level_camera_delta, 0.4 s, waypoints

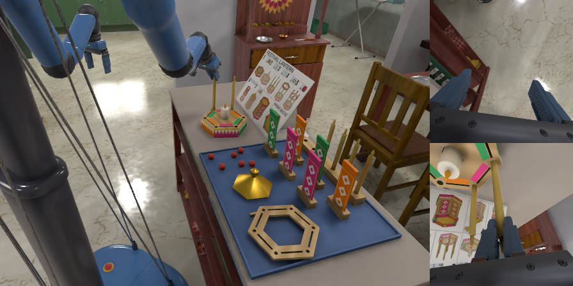R 14 516 1259, 32 82 47, -83 0 56, 13. L -501 490 1259, 0 100 0, -87 0 49, 94. Base. Camera 1535, 2 57 82, 100 -3 0

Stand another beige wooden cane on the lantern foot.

R501524500500500500487 L500500500 B500500500
